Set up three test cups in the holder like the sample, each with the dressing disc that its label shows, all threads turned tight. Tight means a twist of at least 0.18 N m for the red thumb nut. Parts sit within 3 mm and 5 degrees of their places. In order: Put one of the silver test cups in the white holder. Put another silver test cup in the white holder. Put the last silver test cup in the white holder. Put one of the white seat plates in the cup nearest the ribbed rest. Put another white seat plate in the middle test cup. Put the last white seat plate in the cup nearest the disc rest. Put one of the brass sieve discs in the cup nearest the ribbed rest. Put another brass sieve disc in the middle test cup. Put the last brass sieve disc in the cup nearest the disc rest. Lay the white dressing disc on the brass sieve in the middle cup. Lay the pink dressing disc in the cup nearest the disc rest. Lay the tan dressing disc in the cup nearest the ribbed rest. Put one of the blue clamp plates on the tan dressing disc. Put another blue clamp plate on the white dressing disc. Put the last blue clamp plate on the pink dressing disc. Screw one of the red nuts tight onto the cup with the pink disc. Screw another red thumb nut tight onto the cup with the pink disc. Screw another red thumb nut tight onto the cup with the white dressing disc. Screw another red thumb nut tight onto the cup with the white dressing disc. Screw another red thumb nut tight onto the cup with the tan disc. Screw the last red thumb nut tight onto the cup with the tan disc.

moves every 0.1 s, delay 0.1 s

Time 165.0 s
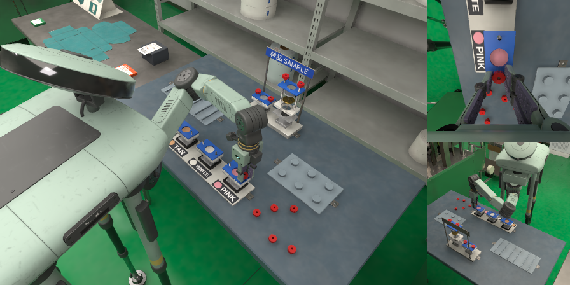C546 R523702401500600500574500567024e477665475

R500500500500478500510
R500500500500456500500
R500500500500447500500e483471496
R501500500500445500500
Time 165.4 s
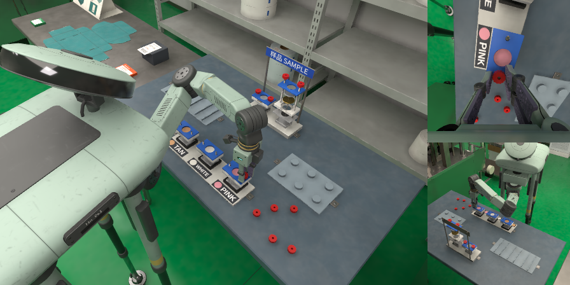C546 R523702401500600500551500586028e474660474

R500499500500446500500e492486497
R500500500500446500500e498498500
R500500500500446500500e500502501
R500500500500446500500e500501501
